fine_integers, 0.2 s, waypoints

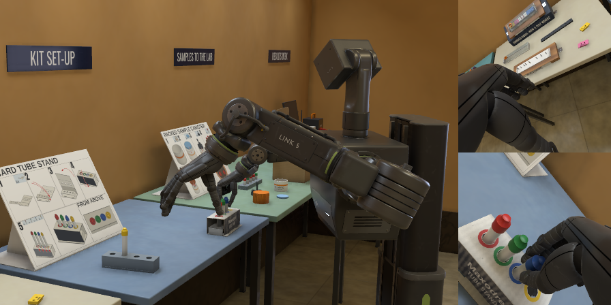R 309 -567 87, 4 2 -100, 98 -21 3, 6, tips 12 28 105, 21 47 106, 5 47 105, -8 36 47, -18 35 43. L 460 337 302, -1 0 -100, -99 15 1, 81, tips 12 10 103, 18 -89 104, 3 -90 105, -10 -90 102, -24 -88 86. Base. Camera 513 1496 605, -10 -98 -16, -99 10 2
30888,-56744,8697,24392,19643,622,596,1234,2840,10468,2072,4711,10627,500,4680,10509,-823,3605,4701,-1833,3533,4285,46043,33746,30204,20401,-23794,-201,8060,1231,1037,10327,1776,-8904,10425,332,-8971,10528,-1047,-9000,10236,-2352,-8801,8565,0,0,0

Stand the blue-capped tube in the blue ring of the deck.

30893,-56771,8614,24399,19646,621,929,1220,2619,10479,2072,4811,10627,501,4871,10537,-835,3550,4653,-1807,3537,4291,46066,33703,30211,20397,-23789,-195,8060,1235,1040,10349,1790,-8847,10483,337,-8988,10525,-1039,-8948,10238,-2345,-8837,8575,-3,-2,0
